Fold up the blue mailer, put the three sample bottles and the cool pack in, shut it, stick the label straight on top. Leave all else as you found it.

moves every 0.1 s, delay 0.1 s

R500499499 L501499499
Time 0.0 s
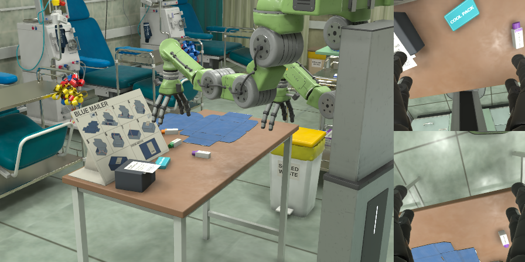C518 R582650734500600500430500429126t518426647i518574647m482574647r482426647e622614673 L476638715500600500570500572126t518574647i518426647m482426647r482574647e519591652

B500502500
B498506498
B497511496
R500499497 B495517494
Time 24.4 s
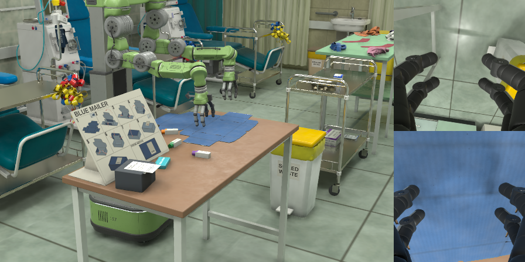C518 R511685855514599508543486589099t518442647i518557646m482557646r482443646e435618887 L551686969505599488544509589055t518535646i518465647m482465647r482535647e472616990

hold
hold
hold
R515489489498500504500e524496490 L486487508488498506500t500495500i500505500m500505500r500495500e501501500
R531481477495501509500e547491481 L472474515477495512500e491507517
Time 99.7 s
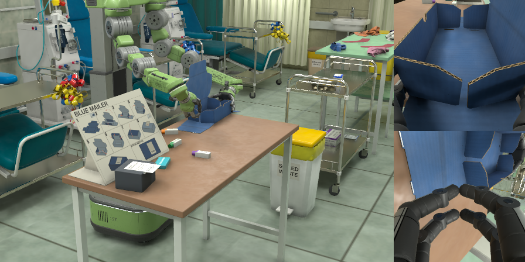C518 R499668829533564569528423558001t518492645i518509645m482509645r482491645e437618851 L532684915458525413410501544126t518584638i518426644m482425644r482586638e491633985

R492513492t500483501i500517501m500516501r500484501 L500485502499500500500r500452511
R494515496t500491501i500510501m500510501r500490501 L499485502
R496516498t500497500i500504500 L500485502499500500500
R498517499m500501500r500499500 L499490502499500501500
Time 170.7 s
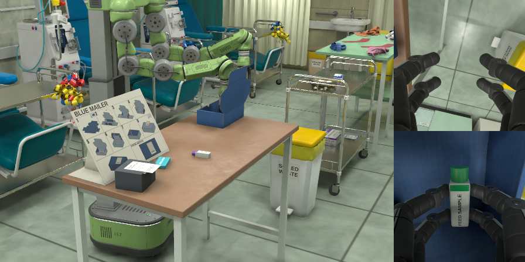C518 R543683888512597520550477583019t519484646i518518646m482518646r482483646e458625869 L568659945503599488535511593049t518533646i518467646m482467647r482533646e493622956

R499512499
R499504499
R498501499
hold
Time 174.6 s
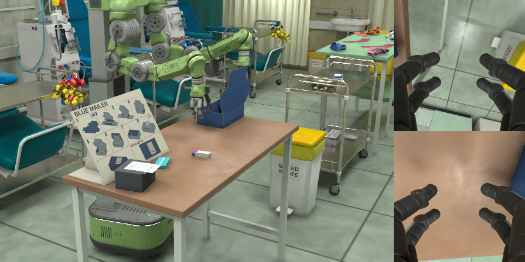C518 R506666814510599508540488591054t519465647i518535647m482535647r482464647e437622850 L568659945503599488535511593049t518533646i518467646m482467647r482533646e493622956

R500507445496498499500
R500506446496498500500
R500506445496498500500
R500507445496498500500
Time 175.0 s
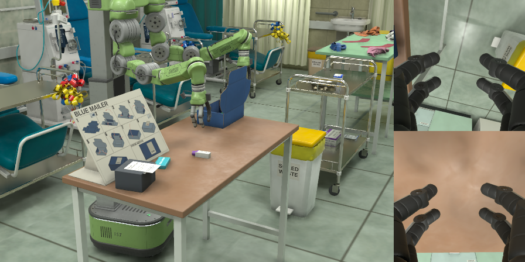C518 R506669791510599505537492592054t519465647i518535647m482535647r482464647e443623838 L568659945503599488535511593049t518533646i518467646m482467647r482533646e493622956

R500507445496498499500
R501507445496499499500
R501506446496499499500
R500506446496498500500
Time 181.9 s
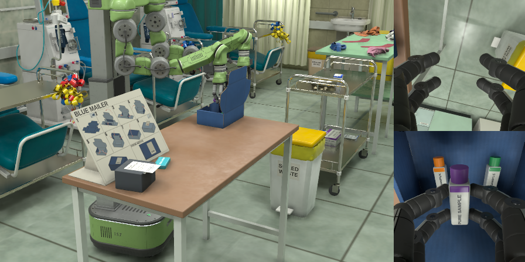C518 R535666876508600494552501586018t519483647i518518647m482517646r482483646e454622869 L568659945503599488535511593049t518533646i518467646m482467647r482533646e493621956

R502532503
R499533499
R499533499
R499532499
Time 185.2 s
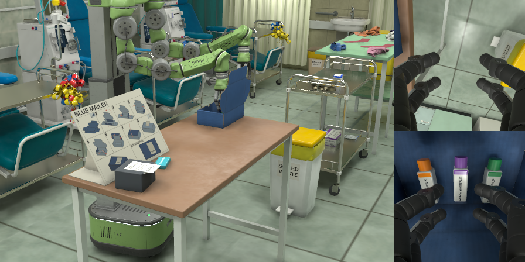C518 R536674877509599495552500586037t519474647i518527647m482526647r482474647e455624870 L568652945503599488535511593049t518533646i518467646m482467647r482533646e493616956

R499485500e501485500 L499485500e501485500
R499484499e501485500 L499484500e501485500
R498485499e500485499 L498484500e501486500
R499487499e500486500 L498486499e501487500
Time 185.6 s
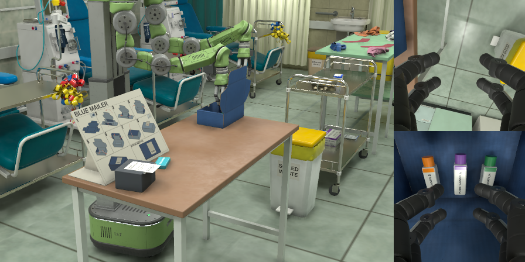C518 R536667877509599495551500586037t519474647i518527647m482526647r482474647e455617870 L568646945503599488535511593049t518533646i518467646m482467647r482533646e493609956

R499493500e500489500 L499492499e501491500
L499497499
hold
R499499499e500500499 Le501500500
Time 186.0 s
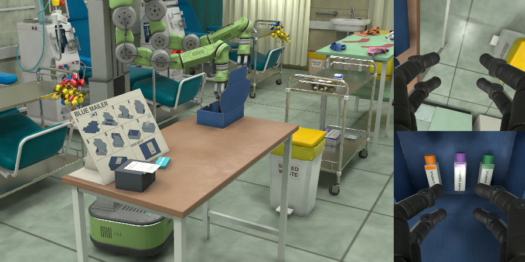C518 R536664877509599495552500586037t519474647i518527647m482526647r482474647e455613870 L568643945503599487535511593049t518533646i518467646m482467647r482533646e493605956

Re501500500
hold
hold
R487496482500504500500t500498500m500502500r500498500
R475494464499509500500t500493500i500506500m500507500r500493500
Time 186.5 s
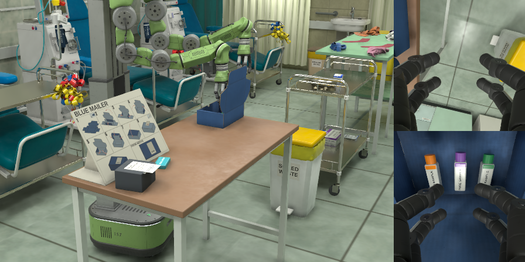C518 R536664877509599495551500586037t519474647i518527647m482526647r482474647e455613870 L568643945503599487535511593049t518533646i518467646m482467647r482533646e493605956

R468495455499511500500t500488500i500512500m500512500r500487500
R467498453500511500500t500484500i500517500m500516500r500483500
R467499452500511500500t500482500i500519500m500519500r500481500
R468499453499512500500
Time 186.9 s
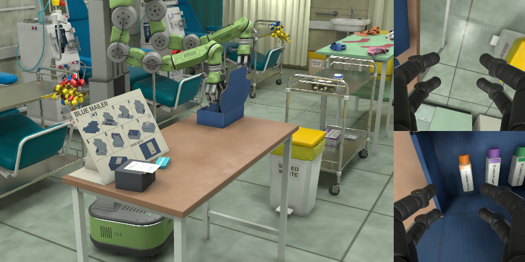C518 R525663860508599493563500578058t519463647i518537647m482536647r482463647e444615865 L568643945503599487535511593049t518533646i518467646m482467647r482533646e493605956

R469500454499512501500i500508499
R469500454499511501500
R469500454499511501500
R469499453499511500500i500501500
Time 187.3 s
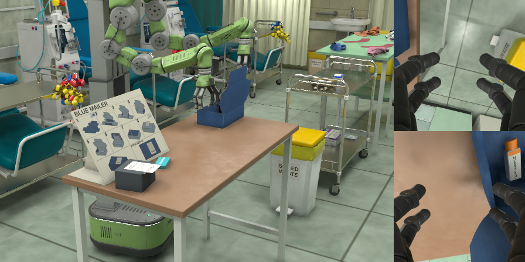C518 R512663840506599492575501566084t519450647i518550647m482550647r482450647e433616861 L568643945503599487535511593049t518533646i518467646m482467647r482533646e493605956

R471500451499511500500e491504493
R475500450499512501500e497504492
R478500449499512501500e502503489 Le501499500
R480499448498511501500
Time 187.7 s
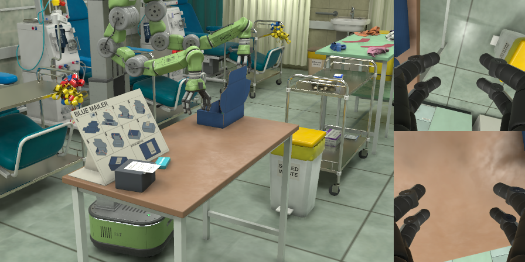C518 R499663820505599490585501553085t519450647i518551647m482550647r482450647e428618858 L568643945503599488535511593049t518533646i518467646m482467647r482533646e493606956

R481499448498511500500
R482499448499511500500
R482499448499511500500
R482499448499511501500
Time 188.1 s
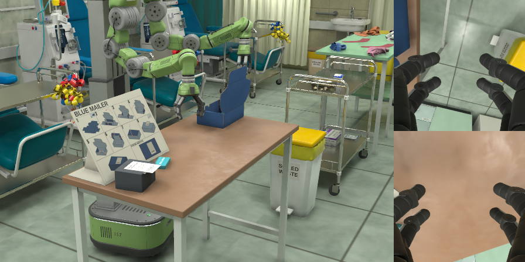C518 R491663797503599489593502538085t519450647i518551647m482550647r482450647e431617851 L568643945503599488535511593049t518533646i518467646m482467647r482533646e493605956

R482499447498512501500
R482499447498511500500
R482499448498511500500
R482499448499511500500
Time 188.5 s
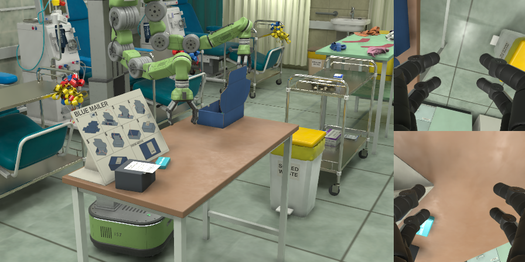C518 R483663775500599488598503522085t519450647i518551647m482550647r482450647e434616840 L568643945503599488535511593049t518533646i518467646m482467647r482533646e493605956

R483499447499511500500
R482499447498511500500
R483498448498511500500
R483499448498511500500
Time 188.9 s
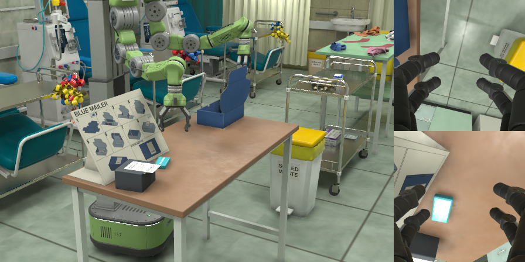C518 R476663753498599488600503506085t519450647i518551647m482550647r482450647e437611826 L568643945503599488535511593049t518533646i518467646m482467647r482533646e493605956

R483500448498511500500
R484506451498511500500
R488521463498510500500
R493534477499507500500
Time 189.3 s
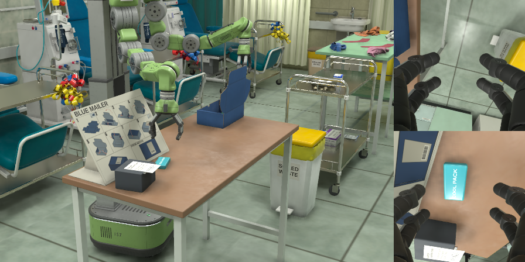C518 R468664731495599488599503489085t519450647i518551647m482550647r482450647e439604809 L568643944503599488535511593049t518533646i518467646m482467647r482533646e493605956

R497525491
R500508499498501500500
R501499502
hold
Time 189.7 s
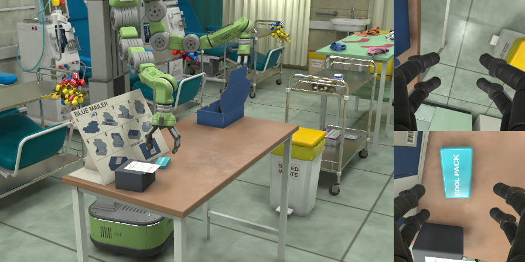C518 R466674724494599488598504482085t519450647i518551647m482550647r482450647e440603803 L568643944503599488535511593049t518533646i518467646m482467647r482533646e493605956

hold
hold
R501499501
R501499502
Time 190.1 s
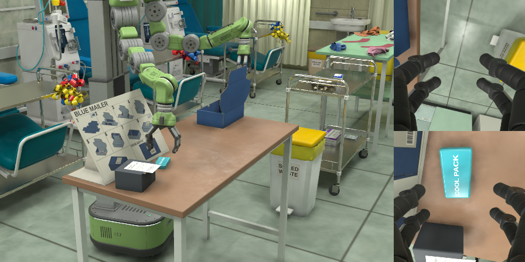C518 R466674724494599487598504482085t519450647i518551647m482550647r482450647e440603803 L568643945503599488535511593049t518533646i518467646m482467647r482533646e493605956

hold
hold
hold
hold
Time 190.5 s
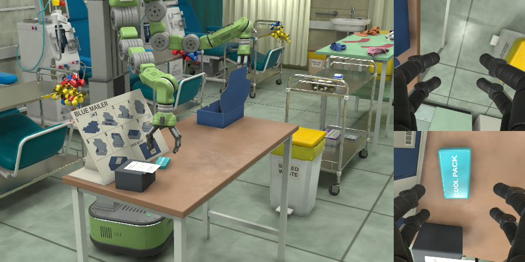C518 R466674725494599487598504482085t519450647i518551647m482550647r482450647e440603804 L568643944503599488535511593049t518533646i518467646m482467647r482533646e493605956

R497510507t500505500i500495500m500495500r500505500e499500504
R495521512e497507508
R496527511e498511506 Le501498500
R498528506i500495500m500495500r500505500
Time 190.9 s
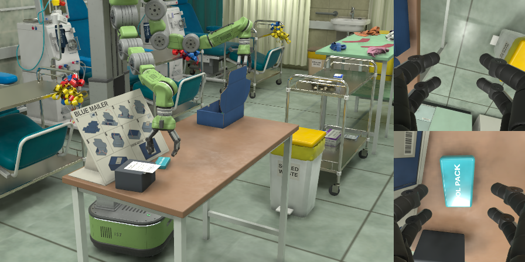C518 R465680727494599487598504482077t519454647i518547647m482547647r482453647e439604805 L568643944503599488535511593049t518533646i518467646m482467647r482533646e493605956

R500522502500500499500i500495500m500495500r500505500
R499515501t500501500i500495500m500495500r500505500
R499506501t500502500i500495500m500495500r500505500
Rt500503500i500495500m500495500r500505500
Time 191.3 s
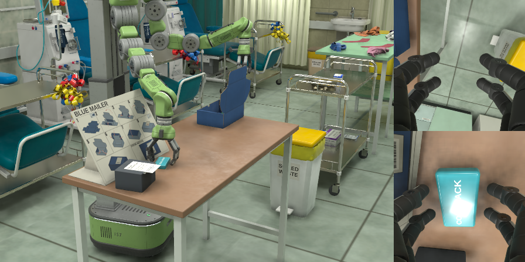C518 R465689728495599487598503482071t519455647i518542647m482542647r482458647e439607805 L568643944503599488535511593049t518533646i518467646m482467647r482533646e493604956

R499499502t500504500i500495500m500495500r500505500
Rt500504500i500495500m500495500r500505500
Rt500505500i500495500m500495500r500505500
Rt500505500i500495500m500495500r500505500
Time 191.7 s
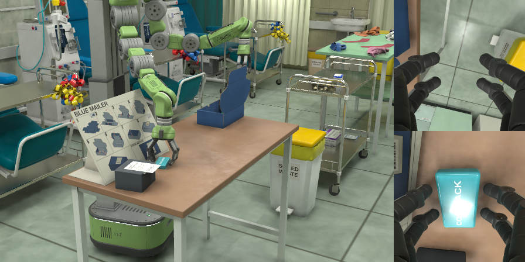C518 R465689728495599487598503482062t519459647i518537647m482536647r482464647e439607805 L568643945503599488535511593049t518533646i518467646m482467647r482533646e493604956

Rt500505500i500495500m500495500r500505500
Rt500505500i500495500m500495500r500505500
R499499501t500505500i500495500m500495500r500505500
Rt500506500i500495500m500499500r500500499
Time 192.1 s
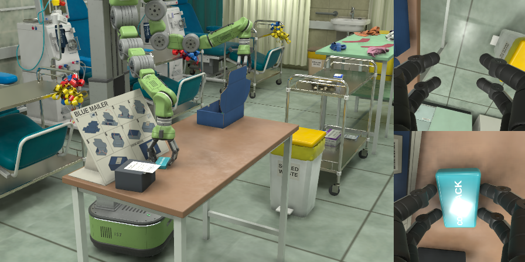C518 R465689728495599487598503482051t519465647i518533647m482532647r482468647e439607805 L568643944503599488535511593049t518533646i518467646m482467647r482533646e493604956

Rt500506500i500499500
Rt500503499i500496499m500495499r500505499
Rt500507498i500489498m500487497r500513498
Rt500511497i500482496m500481495r500519496
Rt500512497i500481495m500480495r500519495
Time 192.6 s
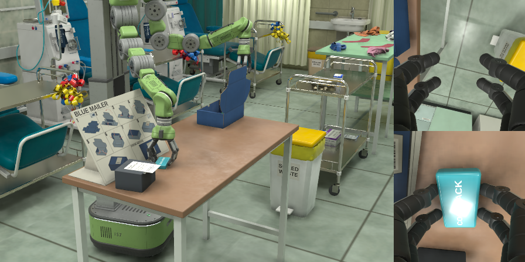C518 R465689728495599487598503482047t519468647i518531647m482531647r482469646e439607805 L568643944503599488535511593049t518533646i518467646m482467647r482533646e493604956

Rm500481495
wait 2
R499483502
R499468502
R499456501
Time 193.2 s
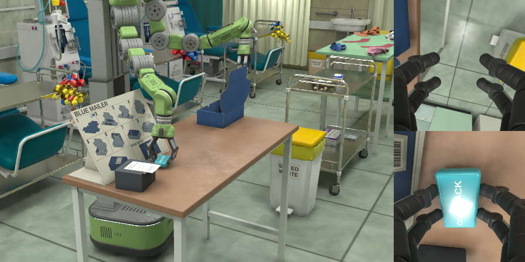C518 R465685728495599487598503482045t519469647i518530646m482530647r482469646e439607806 L568643944503599488535511593049t518533646i518467646m482467647r482533646e493605956

R500453504500498500500
R504454513500495500500
R508460525500493500500
R513474538500491501500e499509529
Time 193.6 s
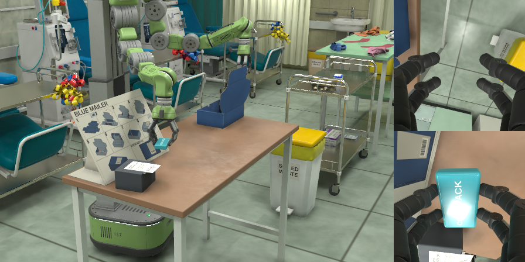C518 R466667731496599486599503487045t519469647i518530646m482530647r482469646e438604810 L568643944503599488535511593049t518533646i518467646m482467647r482533646e493604956

R516489548501489501500
R518498553501489500500
R518498553501489500500
R518499553501488500500
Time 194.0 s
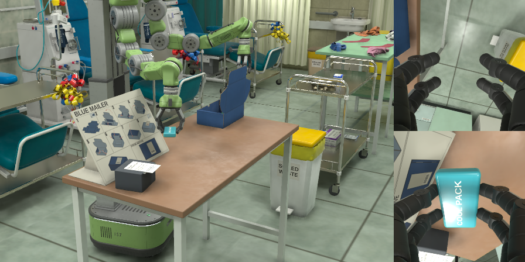C518 R473663751497599485600503502045t519469647i518530646m482530647r482469646e436609824 L568643945503599488535511593049t518533646i518467646m482467647r482533646e493604956

R518499553501488500500
R518500553501489500500
R518500553501489500500
R518500553501489500500
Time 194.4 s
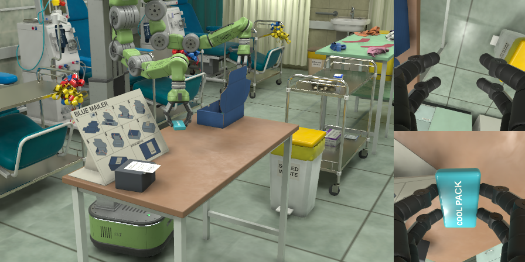C518 R481663773499599485598503518045t519469647i518530646m482530647r482469646e434613839 L568643945503599488535511593049t518533646i518467646m482467647r482533646e493604956

R518499552500489500500
R518499552500489500500
R518500552501488500500
R518500552501489500500
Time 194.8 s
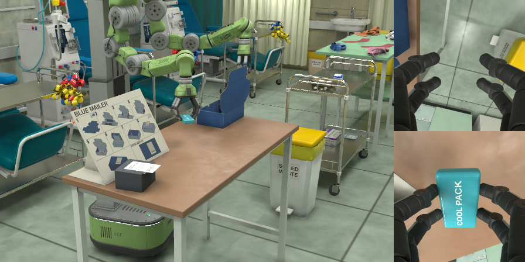C518 R490662794502599484594504534045t519469647i518530646m482530647r482469646e430615851 L568643945503599488535511593049t518533646i518467646m482467647r482533646e493604956

R518500553501489500500
R519499552501489500500
R520499552501488500500
R521500551501488499500
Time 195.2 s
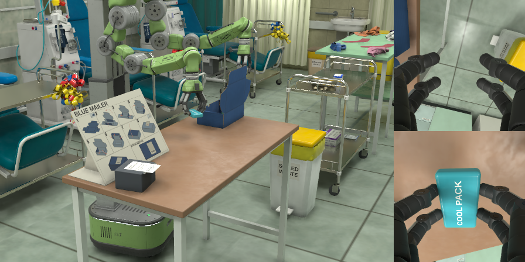C518 R498662816503599485587504549045t519469647i518530646m482530647r482469646e427614858 L568643945503599488535511593049t518533646i518467646m482467647r482533646e493604956

R523500550501489499500
R525500548501489500500
R527499548501489500500
R527499547501489500500
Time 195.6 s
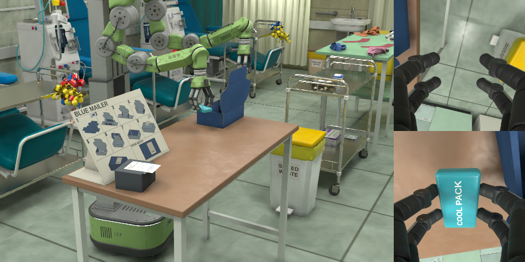C518 R508663837506599486578504563045t519469647i518530646m482530647r482469646e429614861 L568643945503599488535511593049t518533646i518467646m482467647r482533646e493604956

R528499547501488499500
R527500547501488499500
R527499547501489500500
R527499547501489500500
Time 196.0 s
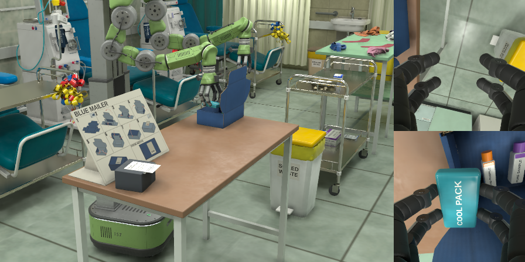C518 R521663857508599488566504575045t519469647i518530646m482530647r482469646e438612864 L568643945503599488535511593049t518533646i518467646m482467647r482533646e493605956

R527500545501489499500
R524505541501490499500
R519511534500492499500
R511520520500495499500
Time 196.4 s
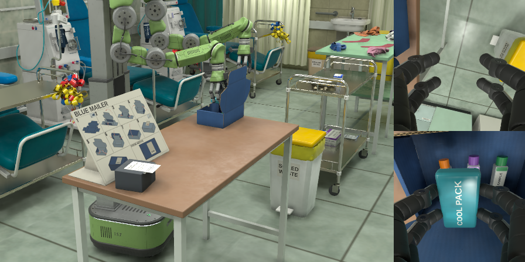C518 R532665875509599489555504584045t519469647i518530646m482530647r482469646e449610870 L568643945503599488535511593049t518533646i518467646m482467647r482533646e493605956

R503528507
R499533500
R498531498
R498523498
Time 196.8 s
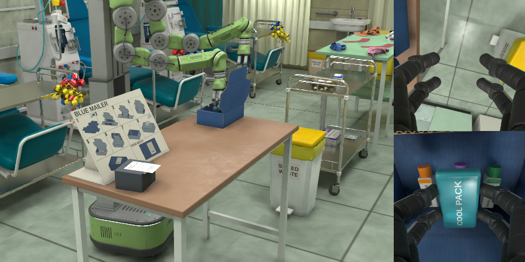C518 R534677879510599489552504585045t519469647i518530646m482530647r482469646e452613872 L568643945503599488535511593049t518533646i518467646m482467647r482533646e493605956

R499512499
R499505500
hold
hold
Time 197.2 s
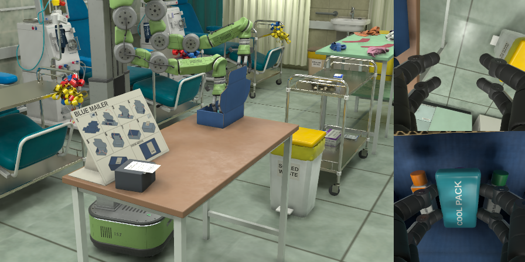C518 R534682879510599489552504585045t519469647i518530646m482530647r482469646e452616872 L568643945503599488535511593049t518533646i518467646m482467647r482533646e493605956

hold
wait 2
R499499498
hold
hold
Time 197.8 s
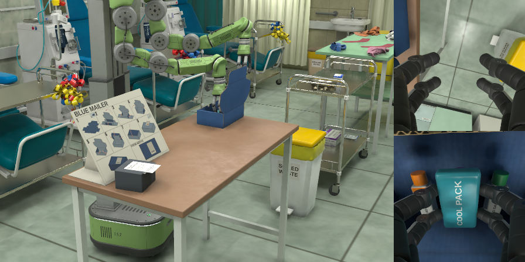C518 R534682879510599489552504585045t519469647i518530646m482530647r482469646e452616872 L568643945503599488535511593049t518533646i518467646m482467647r482533646e493605956

R498499499
hold
Rt500509498i500486497m500486497r500514498
R499498500t500503499i500495499m500495499r500505499
Rt500499500i500501500m500501500r500499500
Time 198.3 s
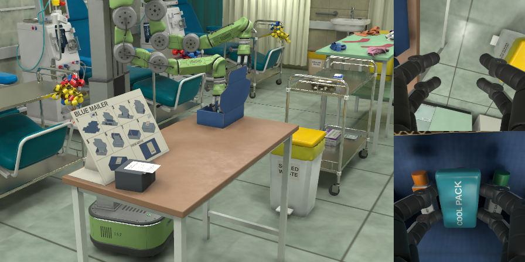C518 R534682878510599489552504585045t519469647i518530646m482531647r482469646e451616872 L568643945503599488535511593049t518533646i518467646m482467647r482533646e493605956

R499498500t500499500r500499500
R499495499t500498500i500502500m500502500r500499500
R499481499t500498500i500502500m500502500r500498500
R499467499t500494500i500506500m500506500r500495500
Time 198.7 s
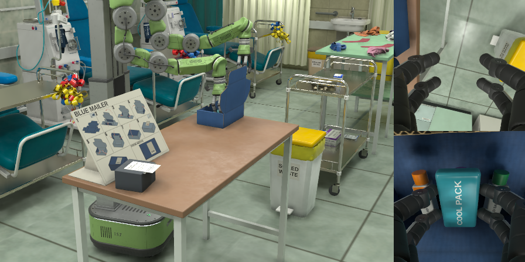C518 R534681878510599489552504585049t519467647i518532647m482532647r482467647e451616872 L568643945503599488535511593049t518533646i518467646m482467647r482533646e493605956

R498460500t500493500i500508500m500508500r500492500
R498459500r500494500
R499458500
R499457499
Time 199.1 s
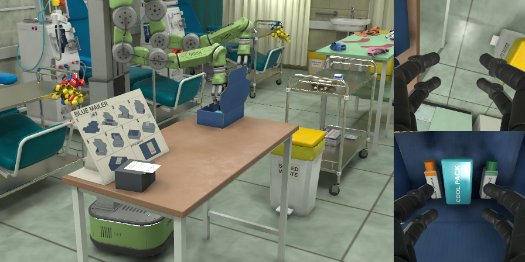C518 R534666879511599489552503585063t519460647i518539647m482539647r482461647e451610872 L568643945503599487535511593049t518533646i518467646m482467647r482533646e493604956

R499455499
R499454499
R498455499
R499458499
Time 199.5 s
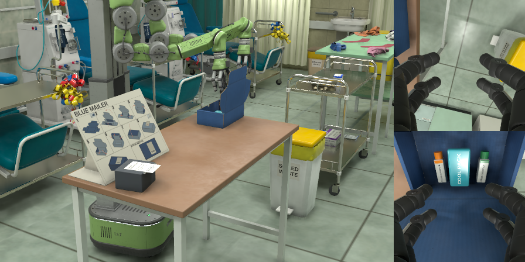C518 R534647878511599489552503585065t519459647i518540646m482541647r482460647e453602872 L568643945503599488535511593049t518533646i518467646m482467647r482533646e493604956

R499474500
R499490500
hold
hold
